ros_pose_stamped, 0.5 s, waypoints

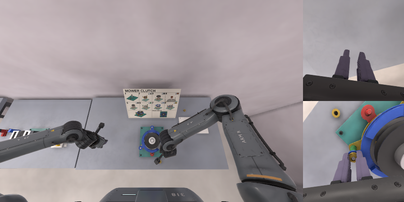R 191 -90 105, 0 0 -100, 52 85 0, 16. L 239 326 158, 0 0 -100, -50 -87 0, 20. Base. Head 0 67. Camera 218 0 901, 39 0 -92, 0 -100 0
right_pose: {position: {x: 0.1908, y: -0.0896, z: 0.1045}, orientation: {x: 0.273, y: 0.962, z: 0.000, w: 0.001}}
right_gripper: {position: 0.0162}
left_pose: {position: {x: 0.2392, y: 0.3263, z: 0.1578}, orientation: {x: -0.966, y: 0.259, z: 0.001, w: 0.001}}
left_gripper: {position: 0.0205}
base: {forward: 0.0000, left: 0.0000, turn_left: 0.000}
head: {pan: -0.001, tilt: 1.169}

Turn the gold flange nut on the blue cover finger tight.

right_pose: {position: {x: 0.1909, y: -0.0896, z: 0.1045}, orientation: {x: 0.583, y: 0.813, z: 0.000, w: 0.001}}
right_gripper: {position: 0.0001}
left_pose: {position: {x: 0.2393, y: 0.3264, z: 0.1576}, orientation: {x: -0.966, y: 0.259, z: 0.001, w: 0.001}}
base: {forward: -0.0001, left: 0.0000, turn_left: 0.000}
